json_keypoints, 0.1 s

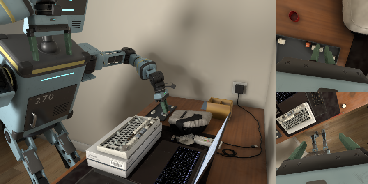R 400 -149 1216, 1 0 -100, 0 -100 0, 110. L 436 521 790, 31 6 -95, 17 -98 0, 18. Base. Camera 1073 -561 1319, -59 75 -31, 79 61 -2
{"right": {"points": [399.0, -149.4, 1335.9, 400.0, -84.1, 1216.1, 400.0, -214.1, 1215.8]}, "left": {"points": [399.4, 514.0, 904.3, 439.4, 502.1, 790.3, 432.8, 539.5, 790.4]}, "base": [0.0, 0.0, 0.000]}

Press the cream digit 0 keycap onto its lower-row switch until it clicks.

{"right": {"points": [399.1, -149.4, 1335.9, 400.1, -84.1, 1216.0, 400.1, -214.1, 1215.8]}, "left": {"points": [399.5, 514.0, 894.7, 438.6, 501.8, 780.3, 432.0, 539.2, 780.4]}, "base": [0.0, -0.1, 0.000]}
